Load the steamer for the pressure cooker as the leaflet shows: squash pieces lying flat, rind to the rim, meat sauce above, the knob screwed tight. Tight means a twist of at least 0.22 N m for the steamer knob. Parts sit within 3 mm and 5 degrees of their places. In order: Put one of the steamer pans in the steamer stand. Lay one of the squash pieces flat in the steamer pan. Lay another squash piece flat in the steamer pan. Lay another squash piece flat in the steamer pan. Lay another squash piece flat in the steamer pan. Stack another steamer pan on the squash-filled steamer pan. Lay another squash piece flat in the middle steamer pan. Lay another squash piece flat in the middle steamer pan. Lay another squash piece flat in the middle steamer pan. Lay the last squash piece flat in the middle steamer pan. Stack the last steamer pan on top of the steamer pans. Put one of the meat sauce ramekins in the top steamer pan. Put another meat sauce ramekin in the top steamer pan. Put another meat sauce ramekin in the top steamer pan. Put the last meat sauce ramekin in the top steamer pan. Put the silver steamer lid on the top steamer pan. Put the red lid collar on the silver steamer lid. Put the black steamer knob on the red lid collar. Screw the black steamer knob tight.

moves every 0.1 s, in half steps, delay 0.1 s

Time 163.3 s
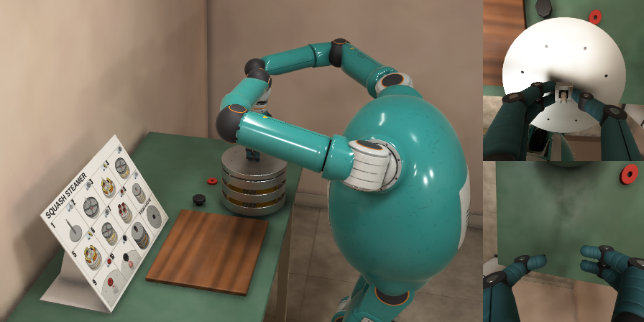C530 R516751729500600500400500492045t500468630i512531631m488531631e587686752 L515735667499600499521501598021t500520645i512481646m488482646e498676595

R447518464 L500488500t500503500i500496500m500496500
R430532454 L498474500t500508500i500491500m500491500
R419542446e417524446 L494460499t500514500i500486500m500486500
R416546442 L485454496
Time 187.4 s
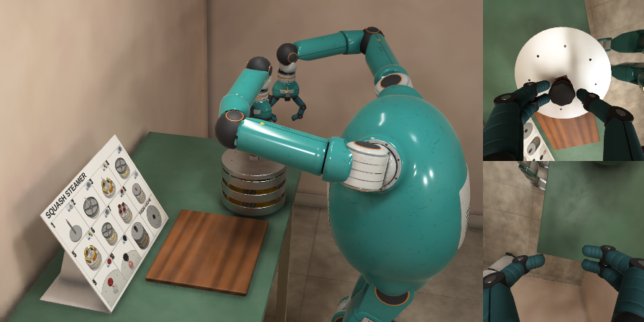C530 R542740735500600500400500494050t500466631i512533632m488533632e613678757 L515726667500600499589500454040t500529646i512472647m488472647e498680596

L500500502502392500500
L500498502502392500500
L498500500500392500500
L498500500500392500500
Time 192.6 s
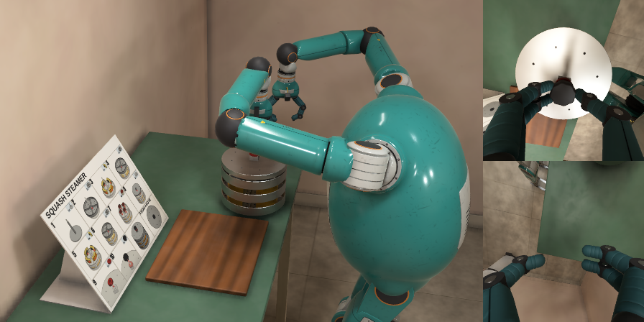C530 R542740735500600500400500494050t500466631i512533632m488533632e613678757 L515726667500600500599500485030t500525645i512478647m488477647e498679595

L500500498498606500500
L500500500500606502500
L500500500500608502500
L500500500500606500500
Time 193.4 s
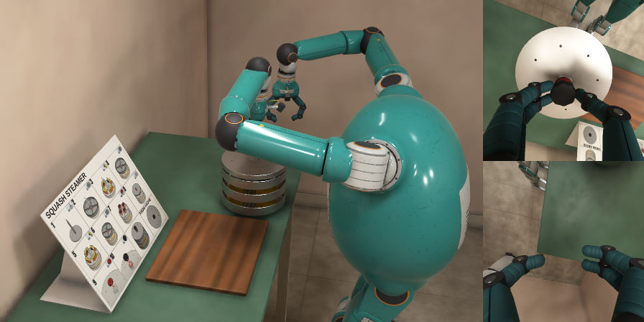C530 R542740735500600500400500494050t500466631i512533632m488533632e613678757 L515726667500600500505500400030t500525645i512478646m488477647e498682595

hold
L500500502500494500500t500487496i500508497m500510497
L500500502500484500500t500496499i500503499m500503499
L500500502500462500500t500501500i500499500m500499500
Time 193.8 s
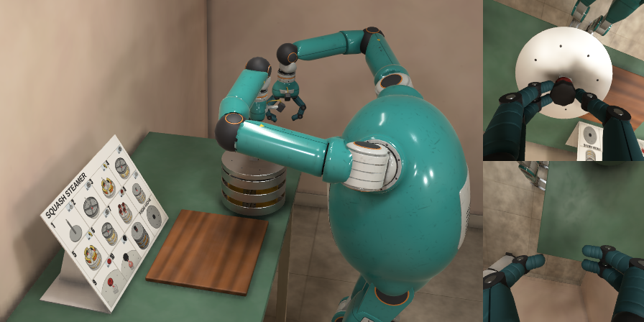C530 R542740735500600500400500494050t500466631i512533632m488533632e613678757 L515726667500600500508500400030t500525645i512478646m488477647e498682595

L500500502500440500500t500502500i500498500m500498500
L500500500500416500500t500503500i500496500m500497500
L502500500500400500500i500496500m500497500
L502498500500394500500t500502500
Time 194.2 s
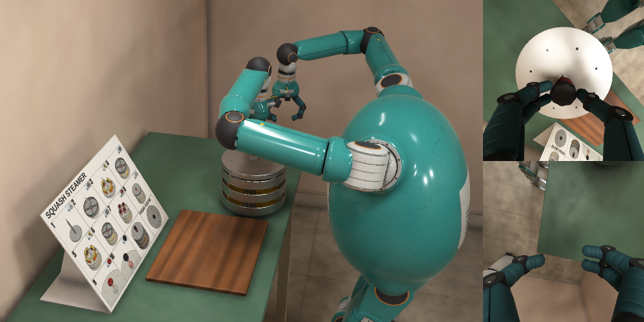C530 R542740735501600500400500494050t500466631i512533632m488533632e613678757 L515726667500600500555500417036t500528645i512475646m488474647e498681596

L500500500502394500500t500501500i500497500m500498500
L500500500502392500500
L500500500500390498500
L500498502500392498500
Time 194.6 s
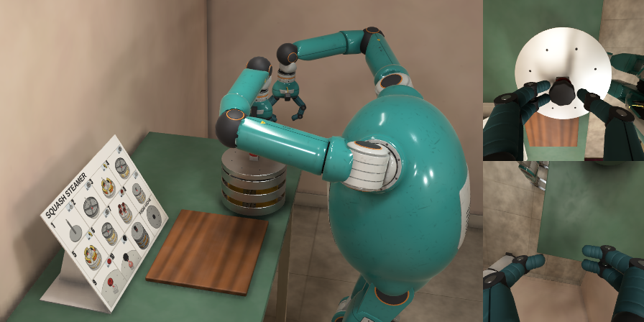C530 R542740735500600500400500494050t500466631i512533632m488533632e613678757 L515726667500600500598500481040t500530645i512472647m488472647e498680596

L498500502502392500500
L498500500502392500500
L500500500500392500500
L500500500500390500500
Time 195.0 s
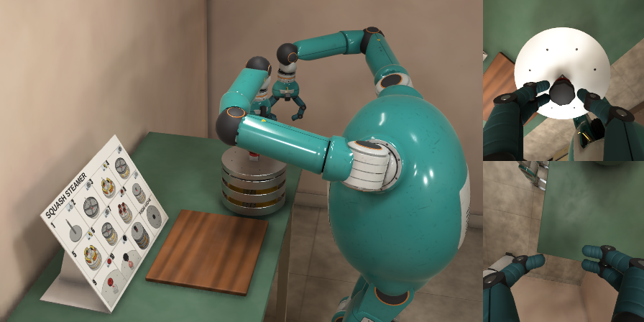C530 R542740735500600500400500494050t500466631i512533632m488533632e613678757 L515726667500600500581500558041t500530645i512471647m488472647e498678595

L500500500502392500500
L498500500502392500500
L498500500502392498500
L500500500502392498500e502482498
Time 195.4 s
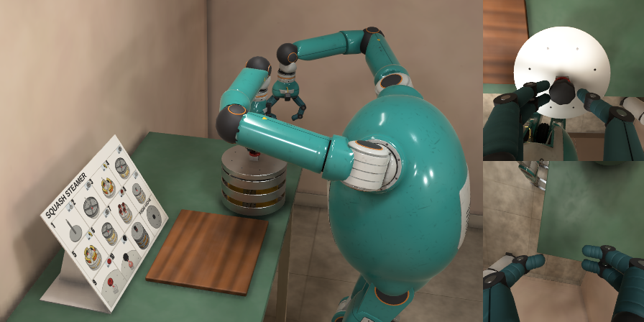C530 R542740735500600500400500494050t500466631i512533632m488533632e613678757 L515726668500600500514500599041t500530645i512471647m488472647e498676595

L500500500500392500500
L500500498500392500500
L500500500502392500500
L498500498500390498500
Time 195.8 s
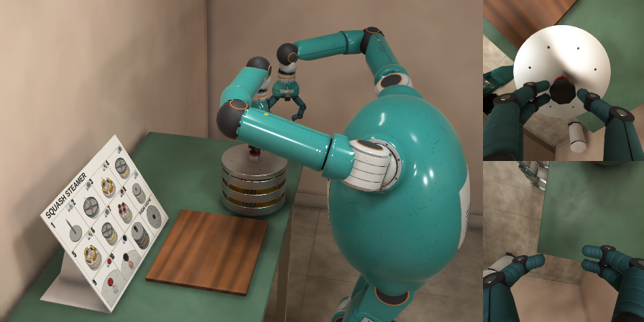C530 R542740735500600500400500494050t500466631i512533632m488533632e613678757 L515726668500600501438499579041t500530645i512471647m488472647e499673594

L500500498500392498500
L500500500502392500500
L500500500500392500500
L500500498500392498500
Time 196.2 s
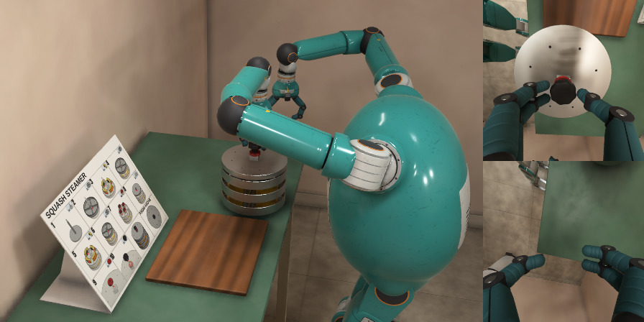C530 R542740735500600500400500494050t500466631i512533632m488533632e613678757 L515726667500600501400500510041t500530645i512471647m488472647e499670594

L500500500502392500500
L500500500502392500500
L500500498500400500500
L500500498500436500500
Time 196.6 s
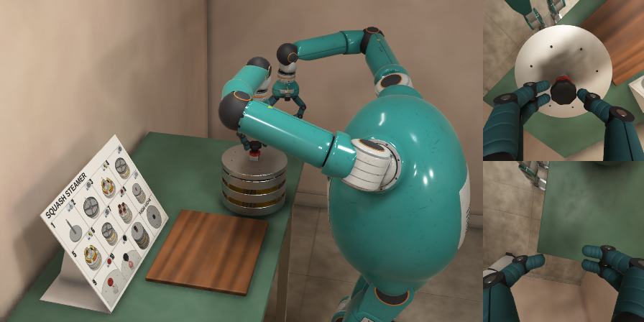C530 R542740735500600500400500494050t500466631i512533632m488533632e613678757 L515726667499600500424500435041t500530645i512471647m488472647e500667594

L500500500500476500500
L500500500
hold
L500500500500502500500t500496500i500504500m500505500
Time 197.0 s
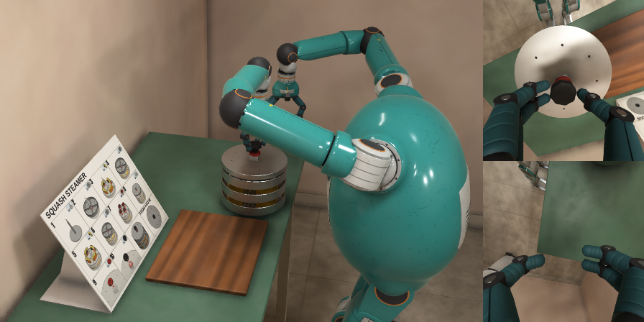C530 R542740735500600500400500494050t500466631i512533632m488533632e613678757 L515726667499600500438499422041t500530645i512471647m488472647e500665594

L500500500500504500500t500495500i500505500
L500500500500508500500t500495500i500505500m500505500
L500500500500516500500t500499500i500505500m500505500
L500500500500526500500t500501500i500505500m500501500
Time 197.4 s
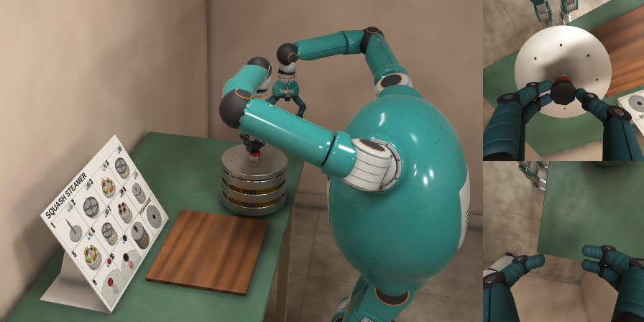C530 R542740735500600500400500494050t500466631i512533632m488533632e613678757 L515726667499600500434500425033t500526646i512475647m488476647e500666594

L500500500500546500500t500495499i500502499m500503499
L500500500500568500500t500488497i500506498m500507498
L500500500500586500500t500482494i500510496m500512496
L502500500498600500500t500483494i500512496m500513496
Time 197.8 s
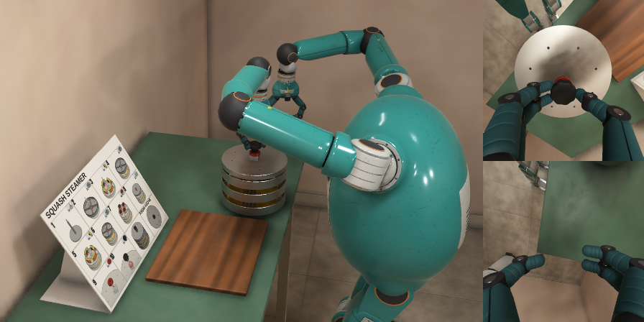C530 R542740735500600500400500494050t500466631i512533632m488533632e613678757 L515726667500600501410500456031t500525646i512476646m488477647e500667594

L502500502498606500500t500483494i500513496m500514496
L502500502500606500500
L502500500500606500500m500513496
L502500500500608502500
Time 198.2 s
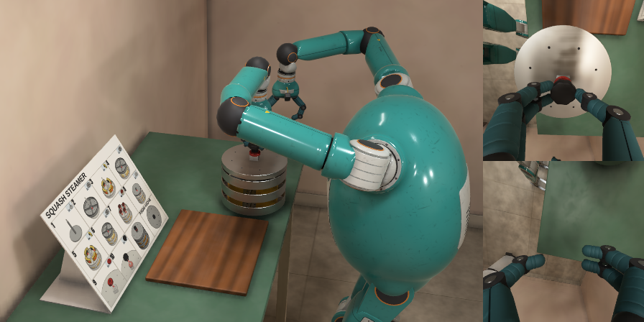C530 R542740735500600500400500494050t500466631i512533632m488533632e613678757 L515726667500600501405500532030t500525645i512477646m488478647e499671594

L502500500498608502500
L502500500498606500500
L502500500498606500500
L502500500500606500500
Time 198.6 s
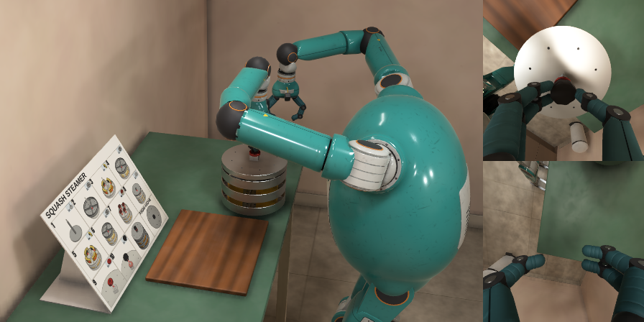C530 R542740735500600500400500494050t500466631i512533632m488533632e613678757 L515726667500600500457500590030t500525645i512477646m488478647e498673594

L502500500500606500500
L502500500500606500500
L502500500500606500500
L502500500500606502500
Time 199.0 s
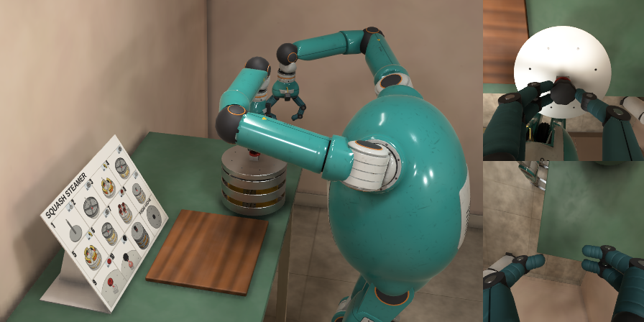C530 R542740735500600500400500494050t500466631i512533632m488533632e613678757 L515726667501600500534500594030t500525645i512477646m488478647e498676595

L502500500500606502500
L502500500498608500500
L500500500498608500500
L500500500500608500500
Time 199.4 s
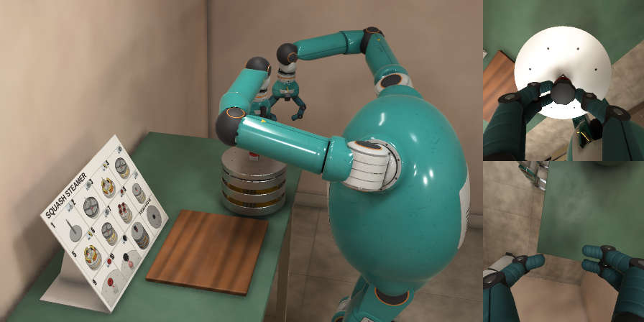C530 R542740735501600500400501494050t500466631i512533632m488533632e613678757 L515726667501600499591500542030t500524645i512477646m488477647e498678595

L500500500500606500500
L500500500500606502500
L500500502500606502500
L500500502500606500500
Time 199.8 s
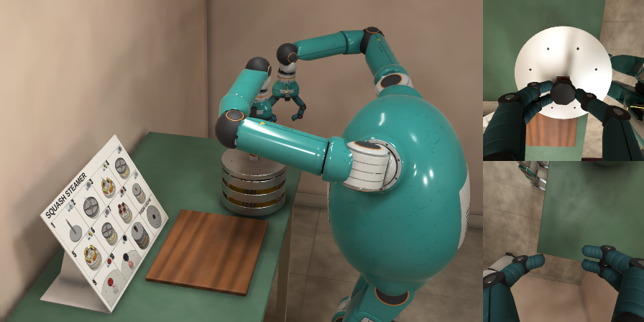C530 R542740735500600500400500494050t500466631i512533632m488533632e613678757 L515726667500600500594500465030t500524645i512477646m488477647e498680595

L500500502498606500500
L500500502498606502500
L500500502500606500500
L500500502500600500500
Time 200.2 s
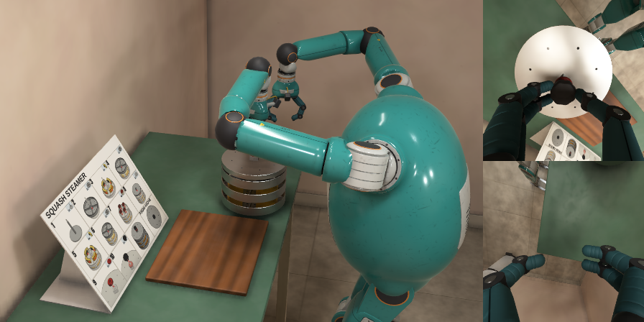C530 R542740735500600500400500494050t500466631i512533632m488533632e613678757 L515726667499600499541500409030t500525645i512477646m488477647e498681596

L500498502500562500500
L502498502500524500500
hold
hold
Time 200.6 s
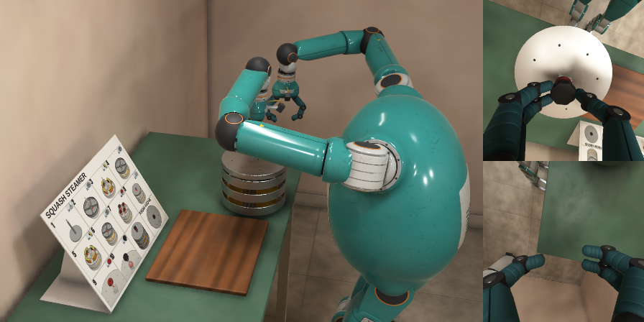C530 R542740735501600500400501494050t500466631i512533632m488533632e613678757 L515726667500600499504499400030t500525645i512477646m488478647e498682596

L502500502500492500500t500487496i500509497m500510497
L502500502500482500500t500496499i500503499m500503499
L502498502502462500500t500501500i500499500m500499500
L502500502502440500500t500502500i500498500m500498500
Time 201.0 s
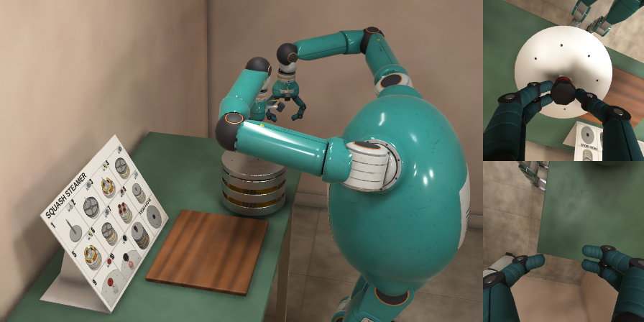C530 R542740735500600500400500494050t500466631i512533632m488533632e613678757 L515726667500600499513499401032t500526645i512477646m488477647e498682596

L502500502500416500500t500503500i500496500m500497500
L502500500500400500500t500503500i500496500m500497500
L502500500502394500500
L500500500502392500500t500501500m500498500
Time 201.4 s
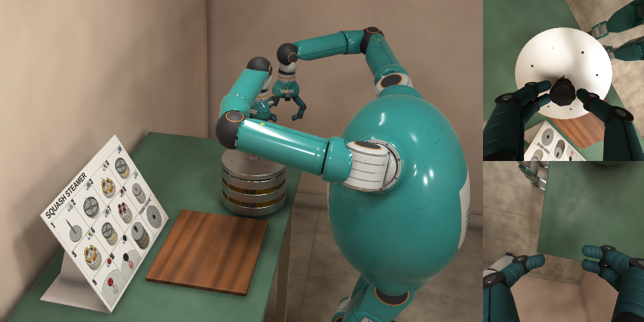C530 R542740735500600500400500494050t500466631i512533632m488533632e613678757 L515726667500600500570500428039t500529646i512473646m488473647e498681596

L500500500502390500500
L500500502502392500500
L500500502500394500500
L500500500500392498500
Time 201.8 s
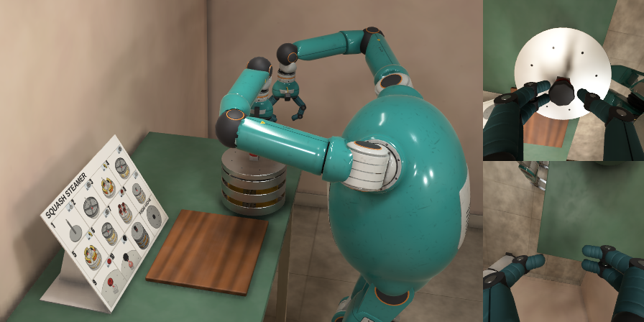C530 R542740735500600500400500494050t500466631i512533632m488533632e613678757 L515726668499600500600501500040t500530646i512472646m488472647e498680596

L500500500502392500500i500499500
L498500500502392500500
L498500500500392500500
L498500500500392498500
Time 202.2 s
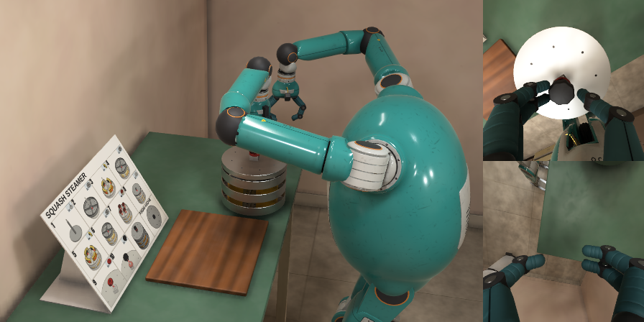C530 R542740735500600500400500494050t500466631i512533632m488533632e613678757 L515726668500600500569500572041t500530646i512472646m488472647e498678596

L500498502502392500500e502484498
L500498500502392500500
L500500498500392500500
L500502500500392498500
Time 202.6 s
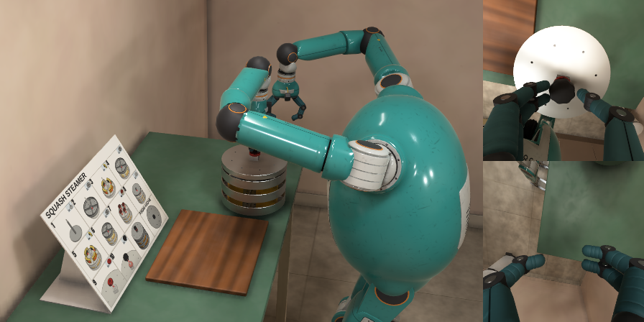C530 R542740735500600500400500494050t500466631i512533632m488533632e613678757 L515726668500600500495500600041t500530646i512471646m488472647e498675595

L498500500502392500500
L498500500500392500500
L500500498500394500500
L500500498502392500500
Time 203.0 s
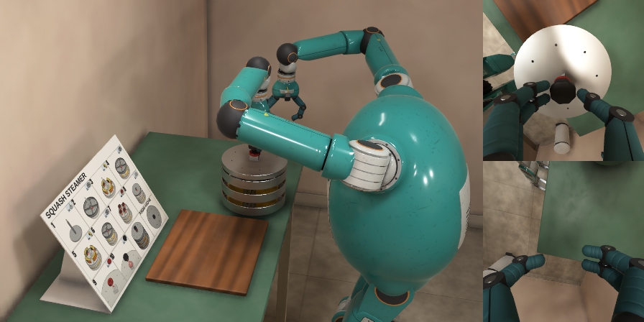C530 R542740735500600500400500494050t500466631i512533632m488533632e613678757 L515726668500600500425500566041t500530646i512471646m488472647e499673595

L500500498502392500500
L500500500502392498500
L500500500500392498500e504478500
L500500500500392498500
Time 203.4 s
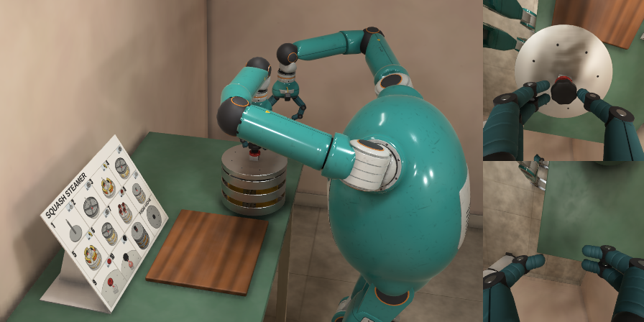C530 R542740735500600500400500494050t500466631i512533632m488533632e613678757 L515726667500600501400500491041t500530646i512471646m488472647e499670594

L500498500500392500500
L500498498500398500500
L500500498500436500500
hold
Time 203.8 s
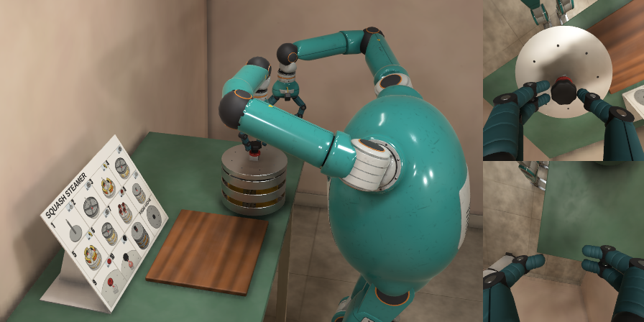C530 R542740735500600500400500494050t500466631i512533632m488533632e613678757 L515726667500600500433500426041t500530646i512471646m488472647e500666594

hold
hold
L500500500500504500500t500495500i500505500m500506500
L500500500500508500500
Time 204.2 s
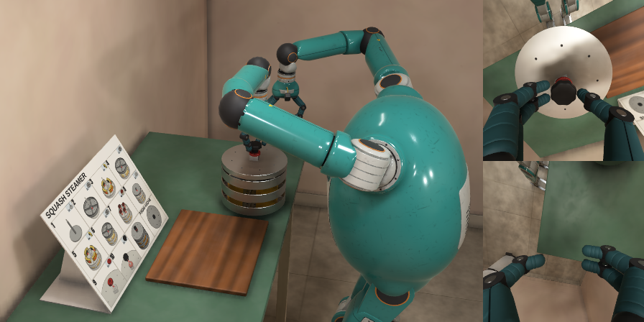C530 R542740735500600500400500494050t500466631i512533632m488533632e613678757 L515726667500600500436500424041t500529646i512471646m488472647e500666594

L500500500500516500500t500495500
L500500500500526500500t500500499i500504500m500506500
L500500500500546500500i500504500m500501499
L500500500500566500500i500505500
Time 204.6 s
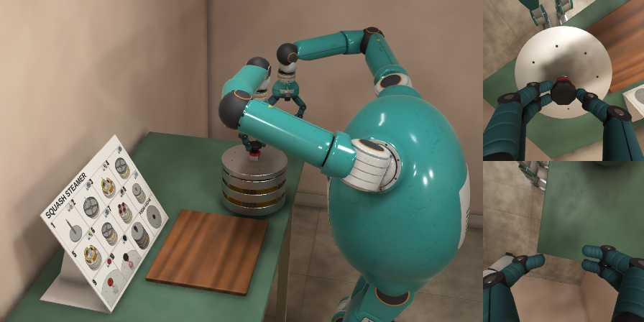C530 R542740735500600500400500494050t500466631i512533632m488533632e613678757 L515726667500600500424500435033t500527646i512476646m488477647e500666594

L500502500500586500500t500494499i500502499m500505498
L500500500500600500500t500485496i500508497m500512497
L500500500500606500500t500481494i500511496m500514496
L500500500500606502500i500512496
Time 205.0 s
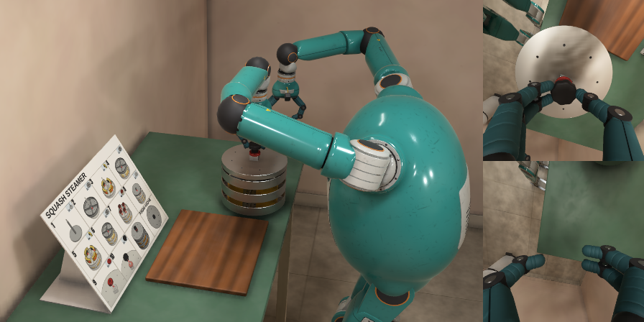C530 R542740735500600500400500494050t500466631i512533632m488533632e613678757 L515726667501600500400501495031t500526645i512478646m488478646e499669594

L502500500500606502500t500484495
L502500498498606502500t500483494i500513496m500514496
L500500500498606500500i500512496
L500500500498606500500t500480493i500514495m500516495
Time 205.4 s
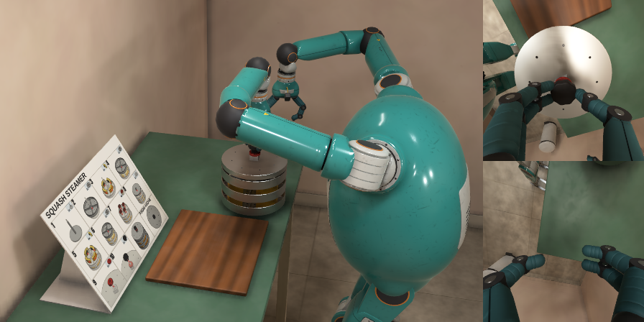C530 R542740735500600500400500494050t500466631i512533632m488533632e613678757 L515726667500600500426500568030t500525645i512478646m488478646e498672594

L500500500500606500500t500482494i500513496m500515496
L500500500500606500500t500484495i500511497m500513497
L500500500500606502500
L500500500500606502500m500513496
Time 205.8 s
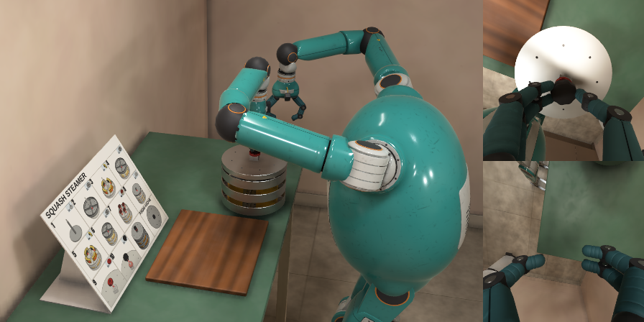C530 R542740735500600500400500494050t500466631i512533632m488533632e613678757 L515726667501600500496500600030t500525645i512478646m488478647e498675595

L500500500500606500500
L500500500498608500500
L500500500500608502500
L500500500500604502500
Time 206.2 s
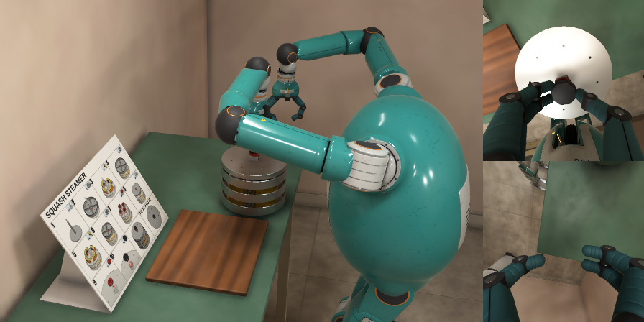C530 R542740735500600500400500494050t500466631i512533632m488533632e613678757 L515726667500600499569501573030t500525645i512478646m488478647e498677595

L500500500500586500500
L500500502500568500500
L500500502500560500500
L500500502500560500500t500481493i500514495m500515495
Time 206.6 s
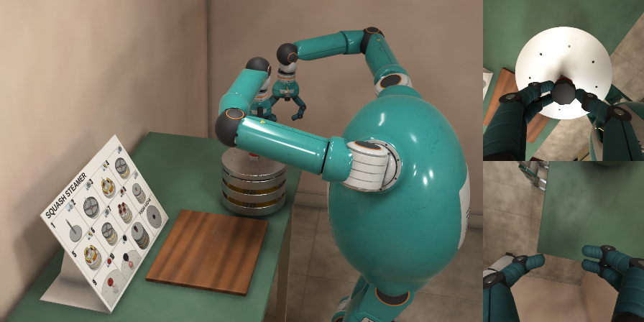C530 R542740735500600500400500494050t500466631i512533632m488533632e613678757 L515726667500600500598500521030t500525645i512478646m488478647e498679595

L500500502500558500500t500479492i500515494m500516494
L500500502500558500500t500477491i500517493m500518493
L500500502500558502500i500517494
L500498502500558502500m500518494
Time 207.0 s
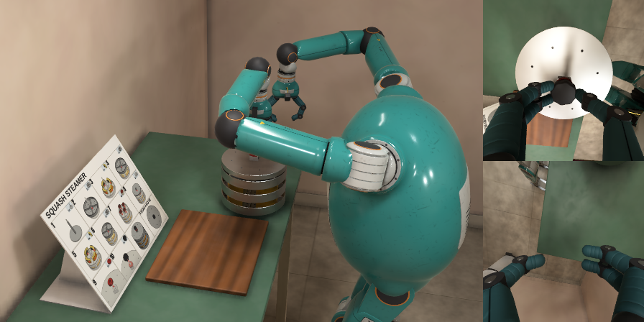C530 R542740735500600500400500494050t500466631i512533632m488533632e613678757 L515726667500600500598500478029t500525645i512479646m488479646e498680595

L500498502500558500500
L500500502500560500500
L500500502500560500500
L500500502500556500500
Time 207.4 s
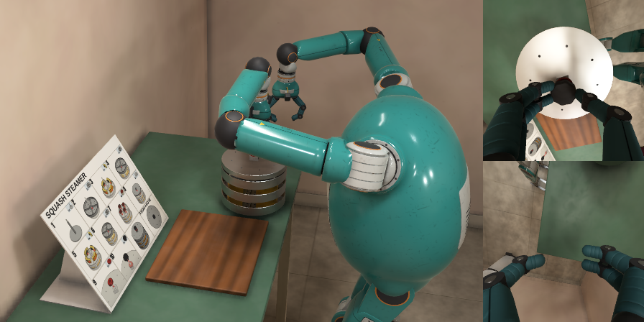C530 R542740735500600500400500494050t500466631i512533632m488533632e613678757 L515726667500600500580500440029t500525645i512479646m488479646e497681596

L500500502500536500500
hold
hold
L500498502t500482494i500512496m500513496
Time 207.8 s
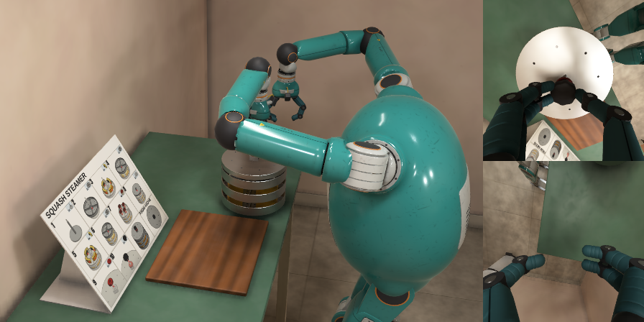C530 R542740735500600500400500494050t500466631i512533632m488533632e613678757 L515726667500600500566500425029t500525645i512479646m488479646e497681596

Lt500494499i500504499m500505499
L500496502t500501500i500499500m500499500
L500494500t500502500i500498500m500498500
L500486498t500502500i500496500m500497500
L500476496t500503500i500495500m500496500
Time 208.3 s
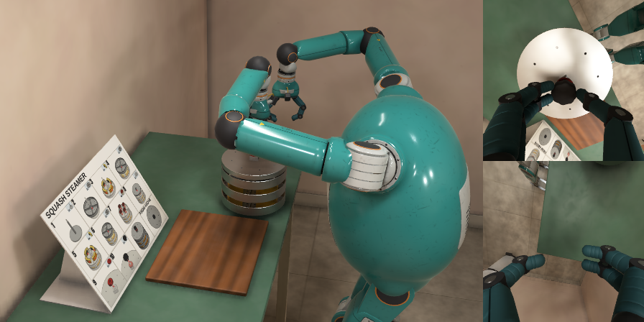C530 R542740735500600500400500494050t500466631i512533632m488533632e613678757 L515725667500600500566500425034t500528645i512478646m488477647e497681596

L496470484t500512500i500487501m500486500e500470486
L492468467t500519500i500479501m500479500e498458466
L488470439t500517500i500480500m500480499e491466441
L483474413
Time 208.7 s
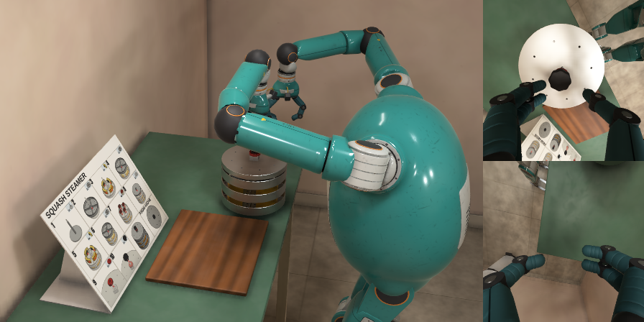C530 R542740735500600500400500494050t500466631i512533632m488533632e613678757 L514718662500600501565501424063t500542646i512462647m488461647e497675592

L481480398498500498500
L479482394i500497500m500498500
L482486402t500501500
L483486415
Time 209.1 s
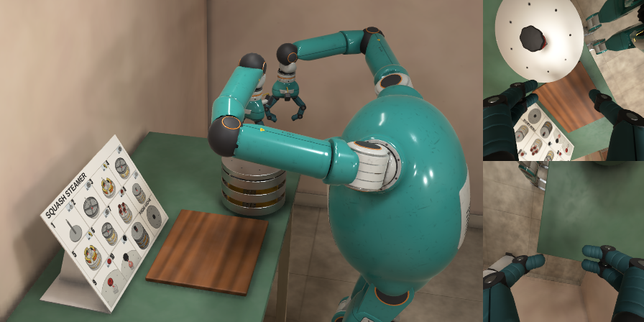C530 R542740735500600500400500494050t500466631i512533632m488533632e613678757 L509714641500600500565501424079t500548646i512453646m488452646e494673572

L487490431
L489492447
L494494467
L496496480
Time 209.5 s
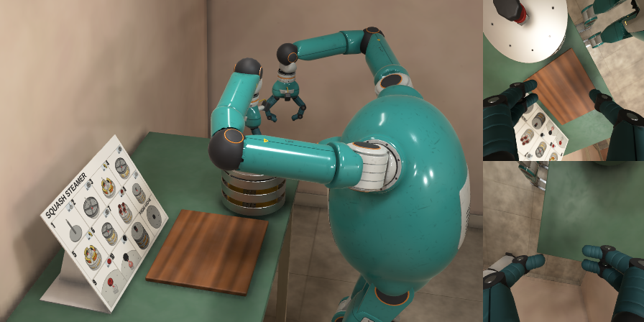C530 R542740735500600500400500494050t500466631i512533632m488533632e613678757 L506712627500600500565500424079t500549646i512452647m488452646e495673556

L497500490
hold
L500500500
hold
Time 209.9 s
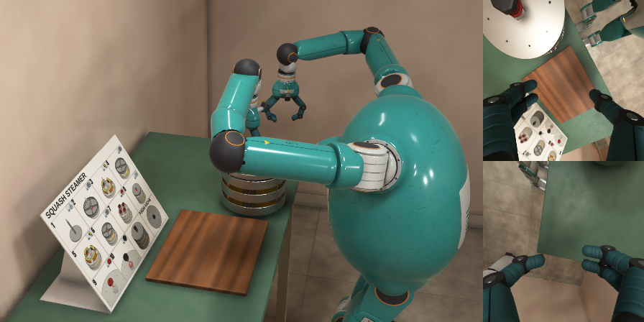C530 R542740735501600500400500494050t500466631i512533632m488533632e613678757 L506712625500600500565500424079t500549646i512452647m488452646e495673554

hold
hold
hold
hold
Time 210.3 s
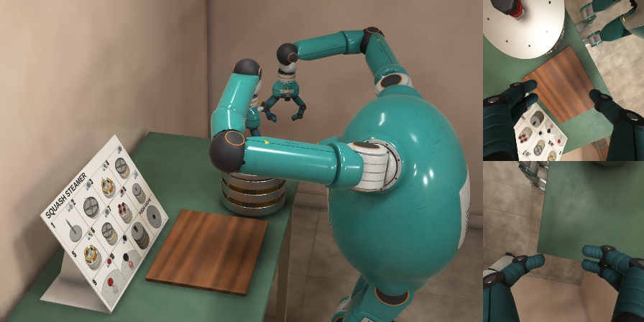C530 R542740735500600500400500494050t500466631i512533632m488533632e613678757 L506712625500600500565500424079t500549646i512452647m488452646e495673554

hold
hold
hold
hold
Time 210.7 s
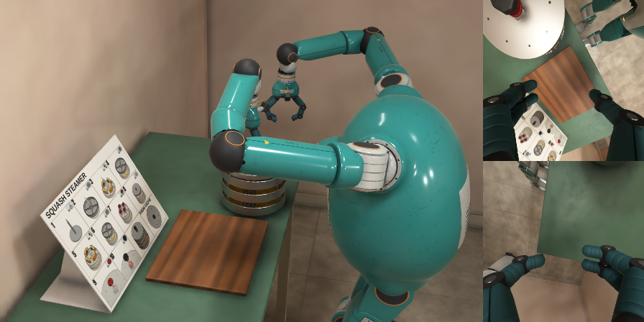C530 R542740735500600500400500494050t500466631i512533632m488533632e613678757 L506712625500600500565500424079t500549646i512452647m488452646e495673554

done
